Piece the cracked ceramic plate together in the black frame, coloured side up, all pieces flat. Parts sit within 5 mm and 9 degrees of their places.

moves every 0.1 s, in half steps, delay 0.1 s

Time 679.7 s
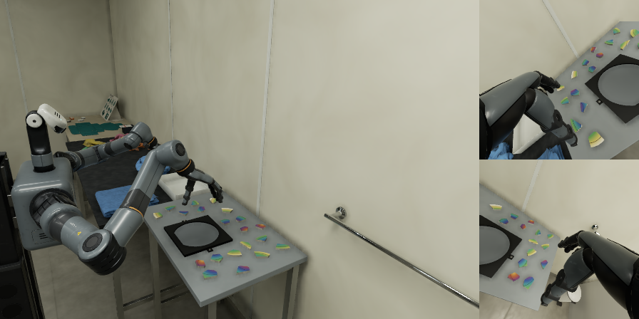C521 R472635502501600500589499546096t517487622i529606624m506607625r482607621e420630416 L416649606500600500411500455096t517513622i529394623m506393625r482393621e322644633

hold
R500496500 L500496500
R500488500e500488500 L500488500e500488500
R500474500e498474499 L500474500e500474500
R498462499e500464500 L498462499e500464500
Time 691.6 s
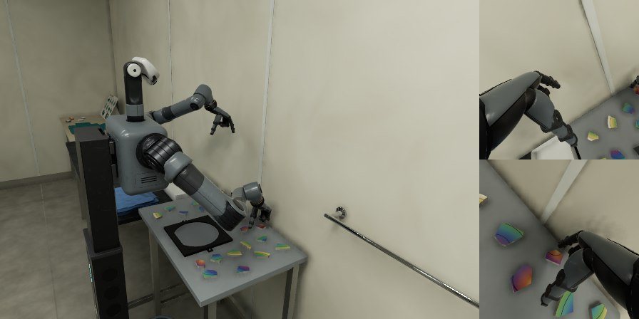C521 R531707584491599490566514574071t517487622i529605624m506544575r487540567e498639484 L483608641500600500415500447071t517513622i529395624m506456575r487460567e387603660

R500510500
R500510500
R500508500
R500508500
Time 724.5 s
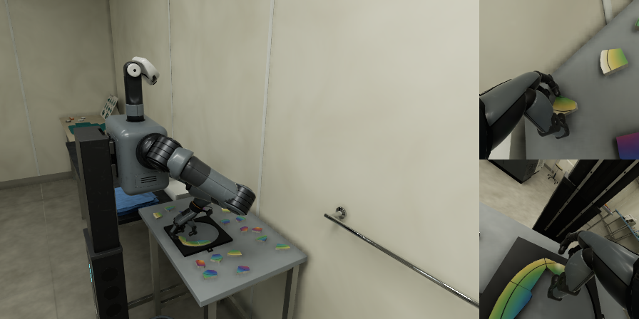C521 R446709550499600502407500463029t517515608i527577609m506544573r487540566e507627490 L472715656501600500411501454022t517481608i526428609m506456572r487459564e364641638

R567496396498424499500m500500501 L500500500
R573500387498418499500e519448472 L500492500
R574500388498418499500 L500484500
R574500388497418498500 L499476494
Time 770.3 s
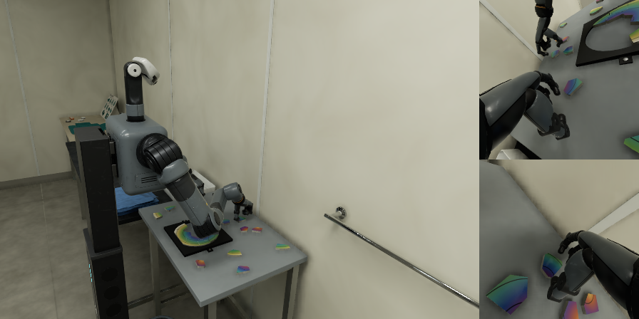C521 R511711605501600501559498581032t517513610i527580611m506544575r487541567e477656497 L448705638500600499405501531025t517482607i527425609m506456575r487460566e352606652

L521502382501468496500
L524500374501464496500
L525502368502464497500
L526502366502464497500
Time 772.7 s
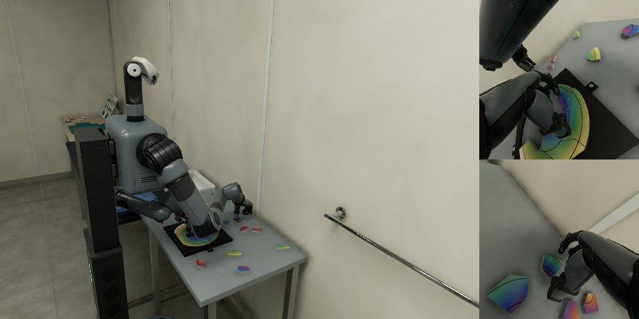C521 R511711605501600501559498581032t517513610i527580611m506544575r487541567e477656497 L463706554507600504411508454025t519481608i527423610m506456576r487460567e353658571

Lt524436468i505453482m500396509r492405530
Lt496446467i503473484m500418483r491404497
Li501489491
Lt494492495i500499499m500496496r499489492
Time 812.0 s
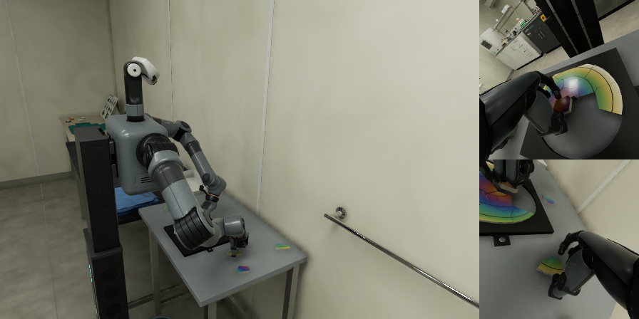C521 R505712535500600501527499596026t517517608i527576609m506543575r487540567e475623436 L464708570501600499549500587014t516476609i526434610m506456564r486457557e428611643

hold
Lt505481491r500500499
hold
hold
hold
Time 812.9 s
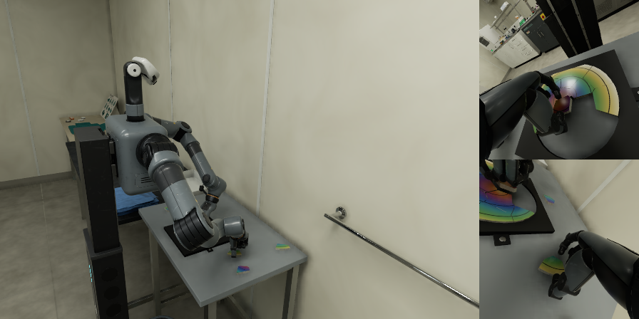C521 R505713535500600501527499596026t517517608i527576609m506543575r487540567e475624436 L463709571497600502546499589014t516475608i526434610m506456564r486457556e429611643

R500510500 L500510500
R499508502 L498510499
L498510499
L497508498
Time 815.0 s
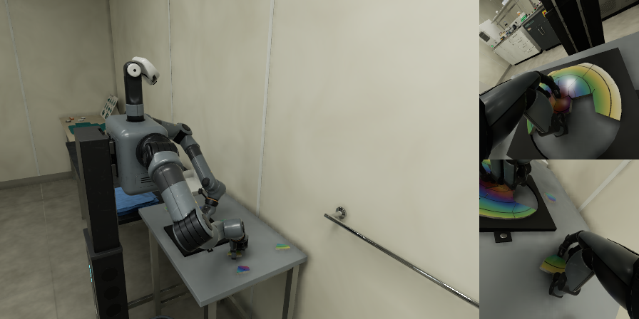C521 R505715535500600501527499596020t517520607i526569608m506543575r487540566e474626437 L463713570496600503544499590019t516479608i526432610m506456564r486457556e429614641

Rm500500498r500501498 L498480506500496500500t501500500i500498500m500500506r500501505
Rt500503499 L496478517500490500500t501499499i500500499m500501507r500501505
L491480547500474500500m500501507r500501506e459468540
Ri500495499m500500499 L484480578498456499500m500500505r500501505e428458558
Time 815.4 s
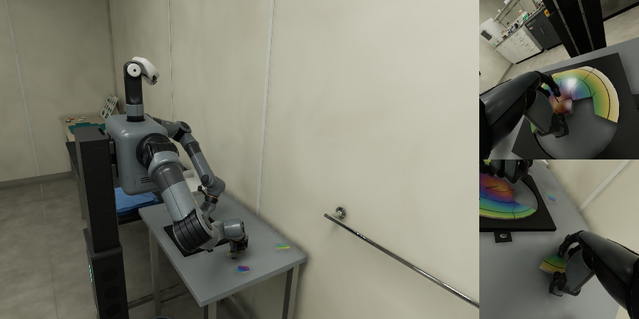C521 R505715535500600501527499596018t517522608i526569608m506543572r487541564e474626437 L462709571496600503541499591021t516479608i526428609m506456569r487459561e428611644

L477486607498438499500r500501504e394458566
R500500500 L469492626499428497500m500500502e374458560
R500492500 L468494635499422497500r500500501e371452546
R499484502500498500500 L468494635499422497500m500500501e375454530
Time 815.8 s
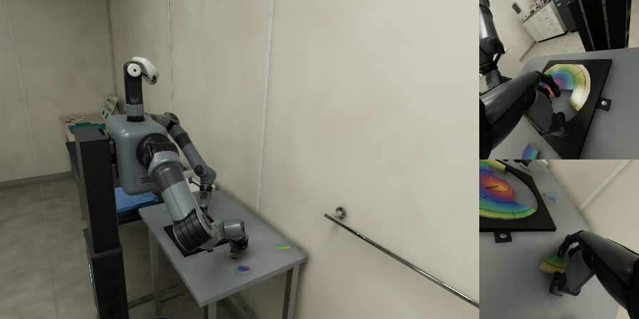C521 R505715535500600501527499596018t517522608i526569609m506543571r487541564e474625437 L459706588496600501507499600020t517479607i526429609m506456574r487460566e407602657

R498480503502494501500 L471496634501420498500e386456516
R493478510502488501500 L471498634501422498500e398462505
R483476522500468500500t501505499i500493498m500500499r500500499 L469500633501422498500e416466497
R471474536500446500500t501506498r500500498 L470500632502424497500e431464492
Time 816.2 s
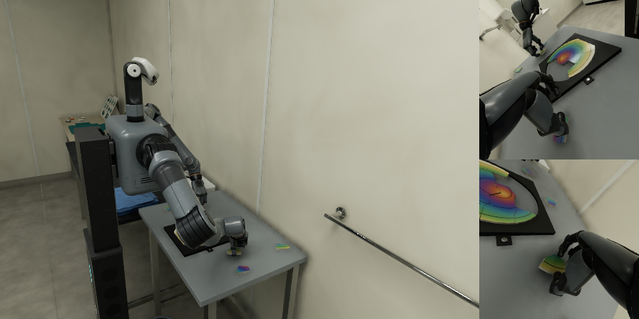C521 R504712536499600502523499597018t517522608i526569609m506543571r487541564e477622436 L452705621498600499444500583019t517478607i526429609m506456575r487460566e383593661

R465482546499428502500t501507498i499492497m500500498e584458554 L474502615502434497500e455472492
R457488553499416502500t501508497i499491496e582476571 L480502592501448498500
R448492559499408502500e574496583 L487500559503466499500
R446496560499404502500t501509497i499490496r500500499 L493500532503482499500
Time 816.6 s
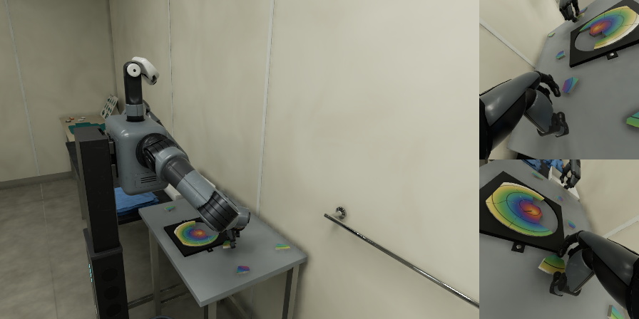C521 R497708544500600501475499597018t516522608i526568609m506544570r487541562e493614446 L447705645500600499411501546019t517478607i526429609m506456575r487460566e372587659

R445496562501402503500 L499498512
R446496563501402503500t502511496i499488495m500501499
R444496563499402502500
R445496562499404502500
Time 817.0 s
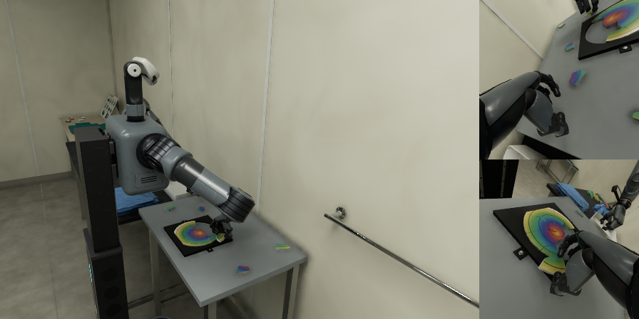C521 R487708557500600500419500558018t516522608i526568610m506544569r487541561e504620467 L446705649501600500408501539019t517478607i526429609m506456575r487460566e372585659

R447498561499404502500t502513496i499487494m500500498r500501499
R447498561500404500500e502516645
R447498561500406500500t503514495i499485493r500501498e489508646
R448498559500406500500e474504644
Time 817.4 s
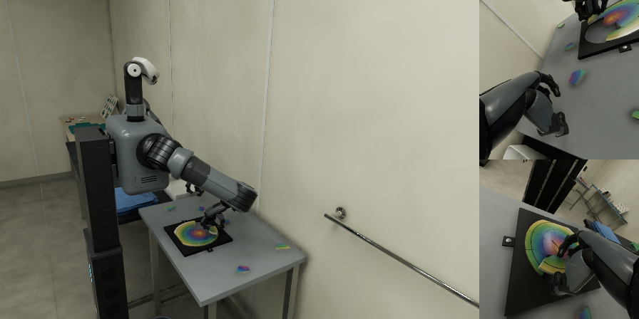C521 R477708568499600499400499499018t516522608i526568610m506544567r487542560e507626496 L446705649501600500408501539019t517478607i526429609m506456575r487460566e372585659

R447498558500406500500t503515494m500500499e459502638
R448498557501408498500t503516494i499484492r500500499e450488633
R454502551501420498500e446484613
R463506541500434500500t503517493i499483491m500500499e448490585
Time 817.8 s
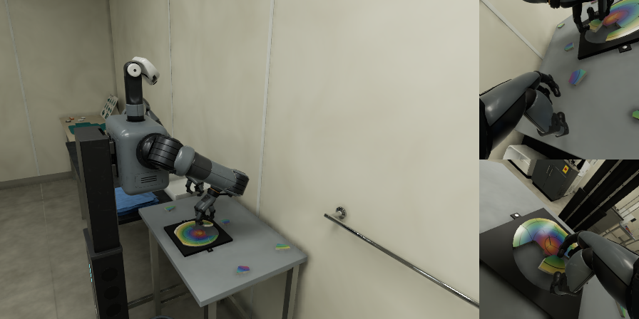C521 R465708582500600500430500428018t516522609i526568610m506544566r487542559e500625525 L446705649501600500408501539019t517478607i526429609m506456575r487460566e372585659

R476508525500456500500 L499500497
R487506513501478498500t503518493i498482491r500500499
R497504505503492499500
Rt504520492i499481490m500501499
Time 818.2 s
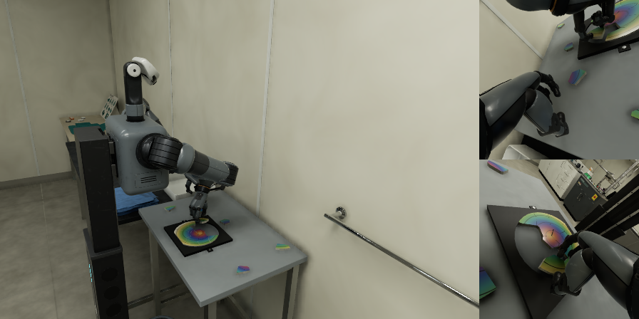C521 R460709589501600500458500409018t516522609i526568610m506544565r487542558e491624538 L446705649501600500408501539019t517478607i526429609m506456575r487460566e372585659

hold
hold
hold
hold
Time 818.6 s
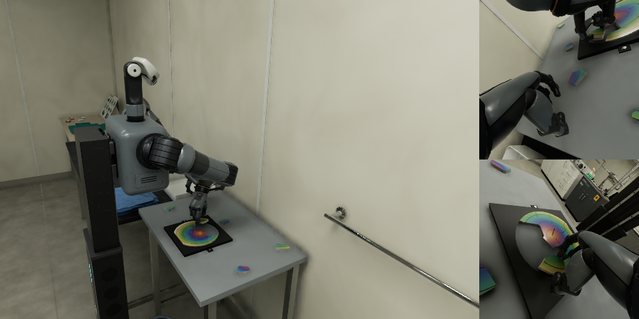C521 R460710589501600501460501408018t516522609i526568610m506545564r487542557e491624539 L446705649501600500408501539019t517478607i526429609m506456575r487460566e372585659

hold
R498502496
R496504495500502500500
R496506495
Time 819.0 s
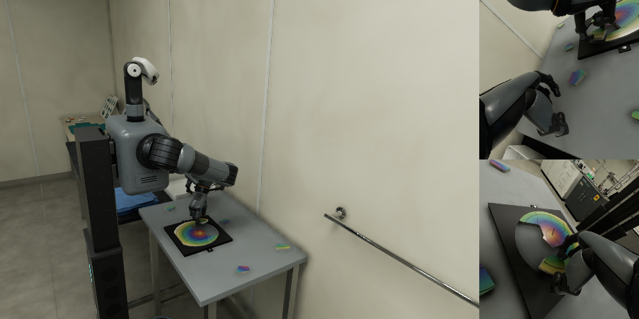C521 R459710589501600501460501408018t516522609i526568610m506545564r487542557e491625538 L446705649501600500408501539019t517478607i526429609m506456575r487460566e372585659

R497508498
R498510499502500501500
R500512500
R500512500
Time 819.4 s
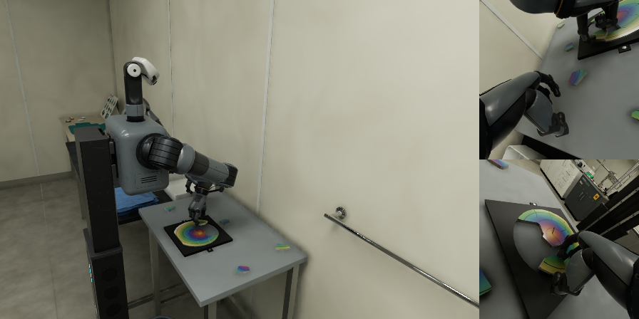C521 R459712588500600501459501409018t516522609i526568610m506545564r487542557e491626538 L446705649501600500408501539019t517478607i526429609m506456575r487460566e372585659

R496510502500498500500
R495506504500494500500
R494502506500494500500
R496502502500496500500
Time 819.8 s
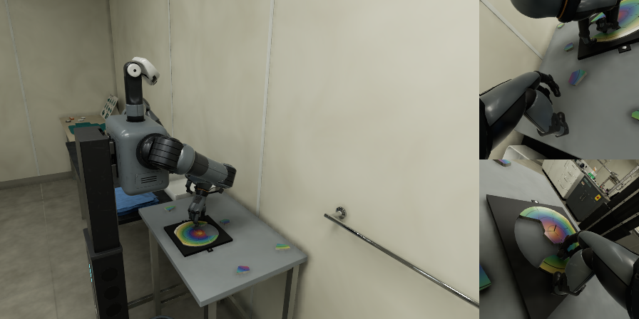C521 R458714589500600501461501408018t516522609i526568610m506545564r487542557e489627539 L446705649501600500408501539019t517478607i526429609m506456575r487460566e372585659

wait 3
L500500500
hold
hold
R500502500t502510497i499490496
R500504500t500499500i500499500
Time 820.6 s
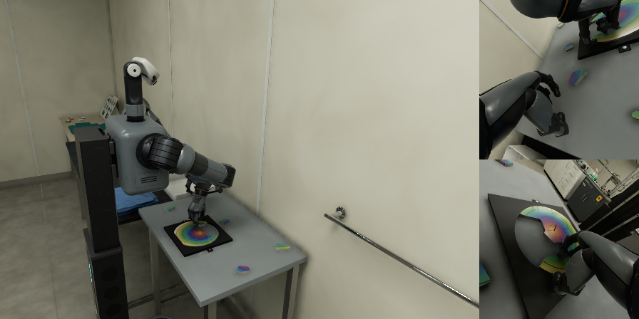C521 R458714589500600501462501407018t516522608i526568610m506545564r487542557e489627539 L446705649501600500408501539019t517478607i526429609m506456575r487460566e372585659

Ri500501500
Rt500498500i500502500
Rt500497500i500503500
R500500500t500497500i500504500
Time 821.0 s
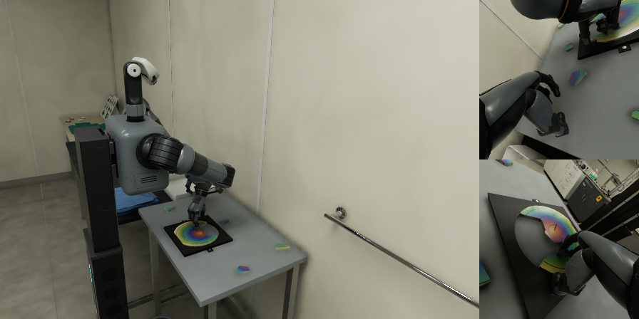C521 R458714589500600501462501407020t516521608i526569610m506545564r487542557e489627539 L446705649501600500408501539019t517478607i526429609m506456575r487460566e372585659

R500492500t501494500i501508500m500499504r500499503
R500482500t501496500i501506500m500500506r500499505
R502480501500504500500m500500506r500499505
R506482502500512500500i500501499m500500505r500499505
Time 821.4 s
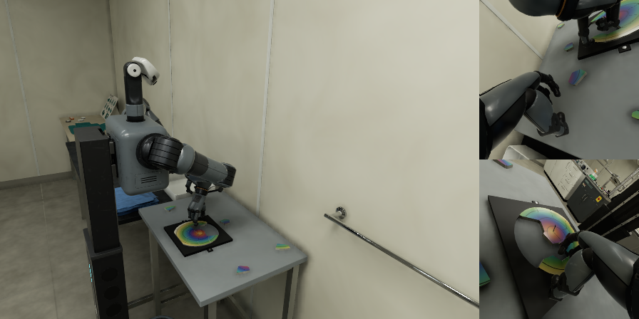C521 R458712589500600501462501407029t517515608i527577610m506545569r487541561e489626539 L446705649501600500408501539019t517478607i526429609m506456575r487460566e372585659

R517482504500532500500m500499504r500499504
R529480507500552500500t500501499m500499504r500500503
R539484509499570502500r500500502e533496462
R545490511499584502500
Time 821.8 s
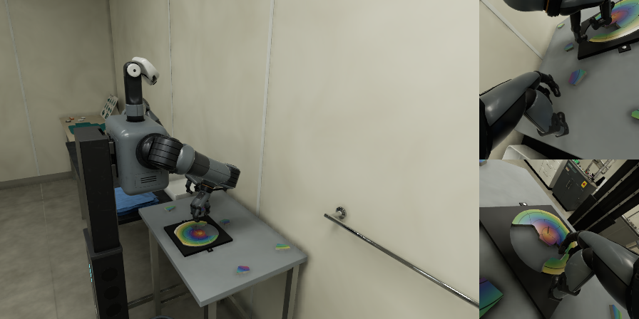C521 R462708591501600501438501422029t517515608i527577609m506544574r487540566e493625535 L446705649501600500408501539019t517478607i526429609m506456575r487460566e372585659

R549496513500590500500
R549498513500590500500
R552500513500592500500e531506432
R550500512500592500500e528504430
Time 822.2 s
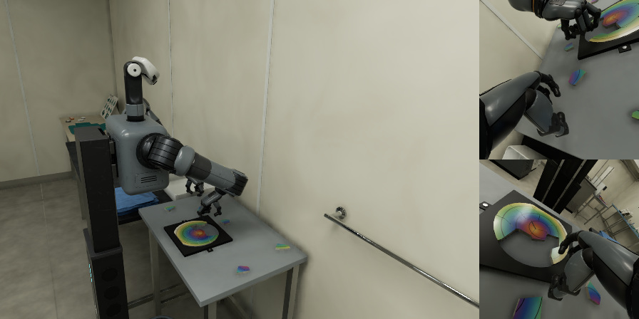C521 R472707593501600500403501477028t517516607i527577609m506544575r487540567e500626523 L446705649501600500408501539019t517478607i526429609m506456575r487460566e372585659

R550500512500592500500e523504426
R549502513502592501500e519504428
R549506513502590501500
R547510512501588498500
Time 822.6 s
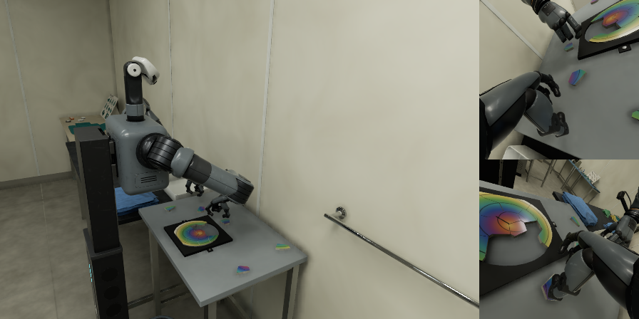C521 R483707596500600500410500544028t517516607i527577609m506544575r487540567e505627508 L446705649501600500408501539019t517478607i526429609m506456575r487460566e372585659

R541516510501578498500
R532520509503562499500
R520522506501540498500
R509520501500520500500
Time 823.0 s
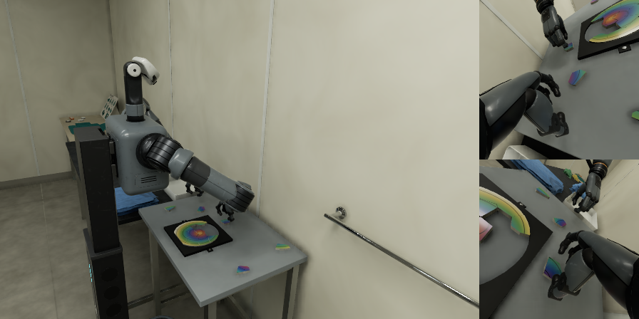C521 R491710598499600501444499583028t517516607i527577609m506544575r487540567e505629498 L446705649501600500408501539019t517478607i526429609m506456575r487460566e372585659

R503512499
R500504500501502498500
hold
hold
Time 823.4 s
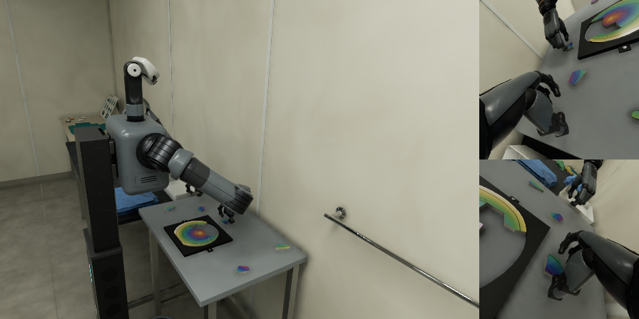C521 R492713599500600501449499586028t517516607i527577609m506544575r487540567e504631497 L446705649501600500408501539019t517478607i526429609m506456575r487460566e372585659

hold
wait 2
R500504500
R499508502
R499512502
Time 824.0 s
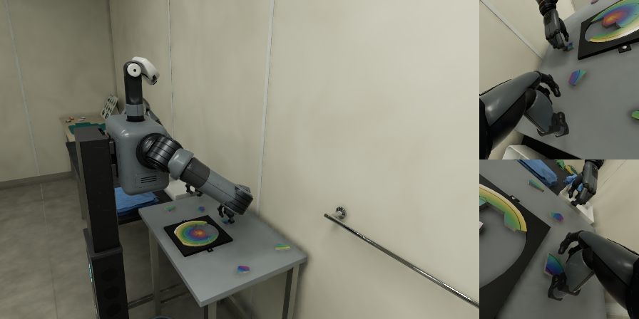C521 R492713598500600501449499586028t517516607i527577609m506544575r487540567e504631497 L446705649501600500408501539019t517478607i526429609m506456575r487460566e372585659

R500512500
R500510500
R500508500
hold
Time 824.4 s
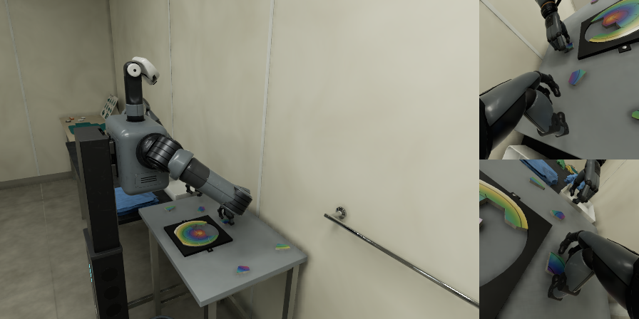C521 R492715599500600501449499586028t517516607i527577609m506544575r487540567e504632497 L446705649501600500408501539019t517478607i526429609m506456575r487460566e372585659

hold
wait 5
R498500499t500505500i499495500
R498502499
Ri499495500
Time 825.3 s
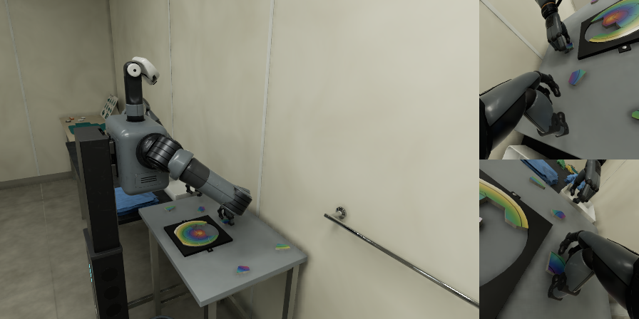C521 R492716599500600501449499586027t517517607i527576609m506544575r487540567e503632498 L446705649501600500408501539019t517478607i526429609m506456575r487460566e372585659

Rt500499500i499495500
Rt501504499i500494498m500500499r500500499
Rt501509498i499491497m500500497r500500497
Rt501507499i500495498
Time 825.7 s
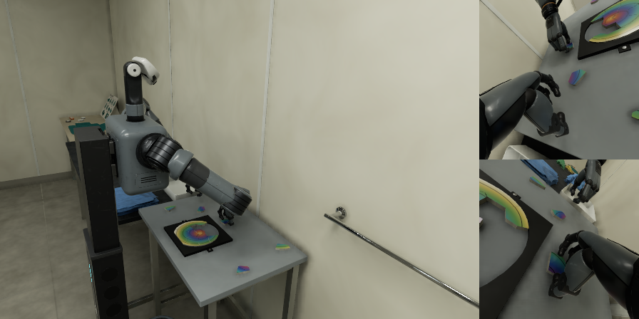C521 R492716599500600501449499586023t517518608i526571609m506544575r487540566e503632498 L446705649501600500408501539019t517478607i526429609m506456575r487460566e372585659

Rt501509498i499493498m500500497r500500497
Rt501510498i499492497m500500497r500500497
Ri499491497m500500497
Rt502511497i499490496m500500497r500501498
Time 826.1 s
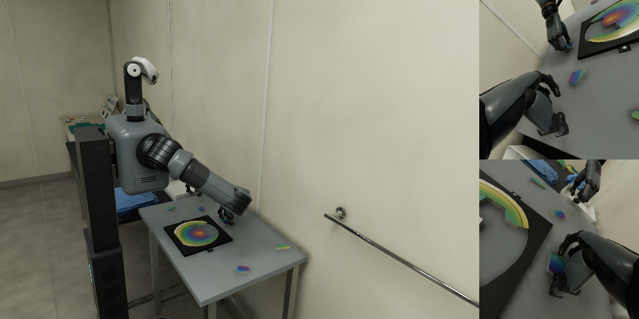C521 R492716598500600501449499586022t516519608i526572609m506544570r487540562e503632497 L446705649501600500408501539019t517478607i526429609m506456575r487460566e372585659

hold
hold
R500500500t503513497i499488496m500500499r500501499
R500492500
R500484500t503514496i499487495m500500499r500500499
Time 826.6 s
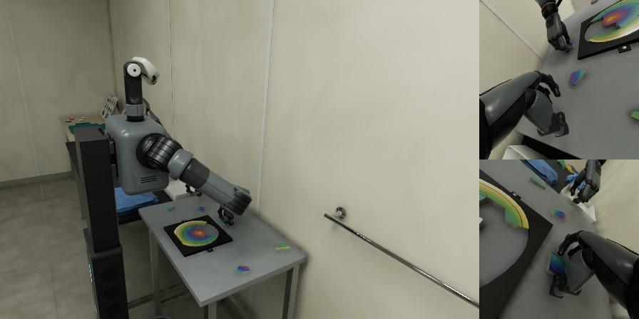C521 R492716598500600501449499586022t516520608i526572609m506544568r487542560e503632497 L446705649501600500408501539019t517478607i526429609m506456575r487460566e372585659

R494474498t503515495i499486494r500500499
R482470491
R456468476t503516495i499485493m500501499r500500499
R427472461
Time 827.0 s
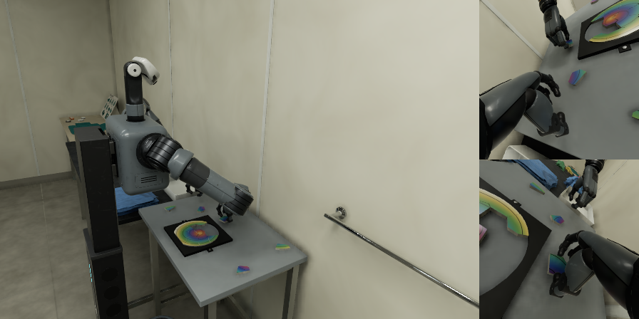C521 R489710597500600501449499586021t516520608i526571609m506544567r487542559e504631495 L446705649501600500408501539019t517478607i526429609m506456575r487460566e372585659

R401482446t504517495i499483493m500500498
R385492438500502500500t504518494i499483492r500501499
R393502441
R413508454499502502500t504519493i499482491m500501499
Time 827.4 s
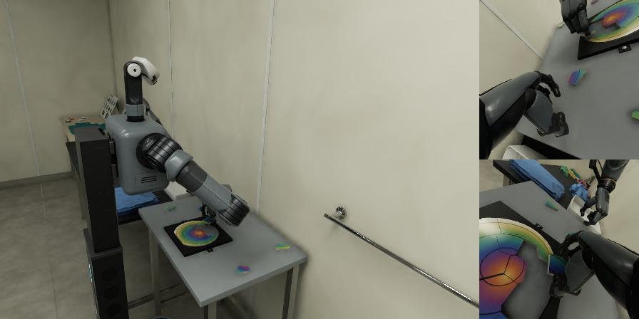C521 R467707586500600501450499586021t516520608i526571609m506544565r487542558e501634483 L446705649501600500408501539019t517478607i526429609m506456575r487460566e372585659

R443512470
R471510486
R491506496
hold
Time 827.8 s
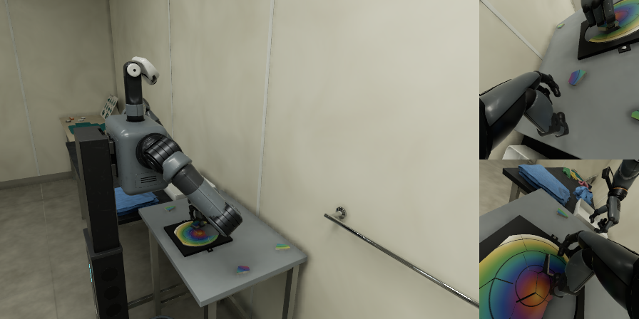C521 R457709580499600501450499587022t516520608i526571609m506545564r486543558e495639477 L446705649501600500408501539019t517478607i526429609m506456575r487460566e372585659

hold
hold
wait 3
R500500500499504502500
R500502500497506505500
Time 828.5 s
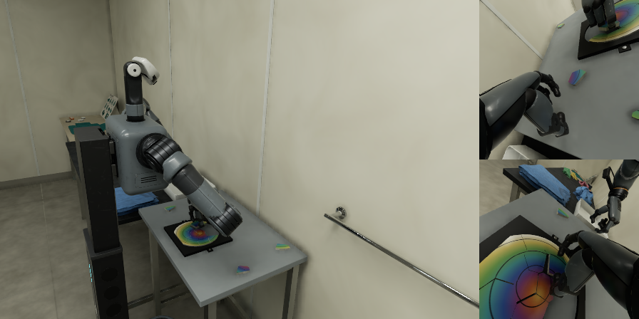C521 R457709580499600500450499587022t516520608i526571609m506545564r486543558e495640477 L446705649501600500408501539019t517478607i526429609m506456575r487460566e372585659

R498502499492512509500
R498502499489518512500
R497506501491516511500
R499510502493510507500
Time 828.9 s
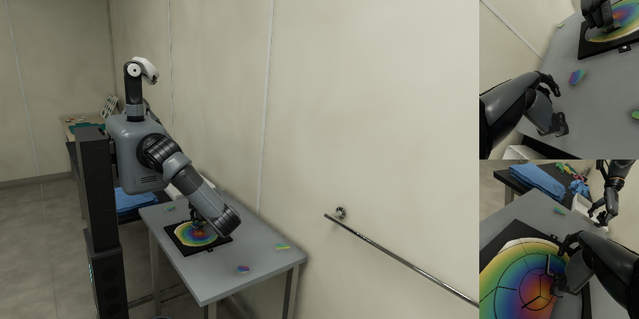C521 R456710580491600495459501591022t516520608i526571609m506545564r486543558e494641477 L446705649501600500408501539019t517478607i526429609m506456575r487460566e372585659

R500512500t504520493m500500499r500500499
R501512498
R498508499
R497504501
